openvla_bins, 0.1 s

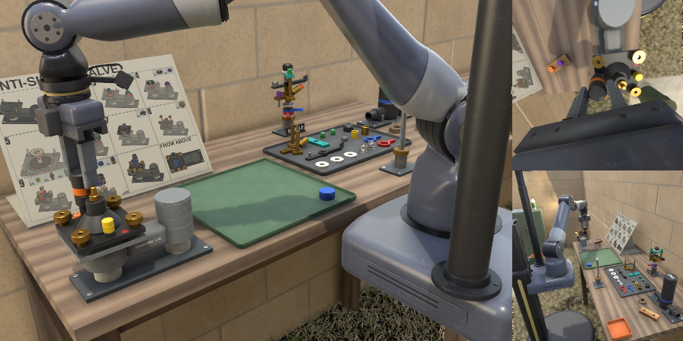R -265 8 758, 4 92 38, 73 23 -64, 37. Base. Camera 443, -4 -93 -37

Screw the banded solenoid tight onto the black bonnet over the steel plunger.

128 128 128 126 92 113 86 128 128 128
